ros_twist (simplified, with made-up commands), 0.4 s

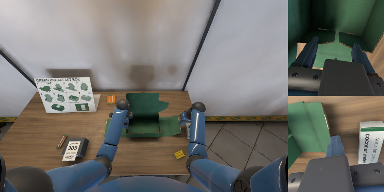R 482 -281 63, 1 23 -97, 2 -97 -23, 0. L 480 120 93, 1 0 -100, -100 0 -1, 74. Base. Camera 102 -3 881, 62 0 -79, 0 -100 0

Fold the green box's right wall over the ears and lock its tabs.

right_twist: {linear: {x: 0.005, y: 0.108, z: -0.012}, angular: {x: 0.72, y: -0.08, z: -0.04}}
right_gripper: {position: 0.000}
left_twist: {linear: {x: 0.000, y: 0.000, z: 0.000}, angular: {x: 0.00, y: 0.00, z: 0.00}}
left_gripper: {position: 0.074}
cmd_vel: {linear: {x: 0.000, y: 0.000}, angular: {z: 0.002}}
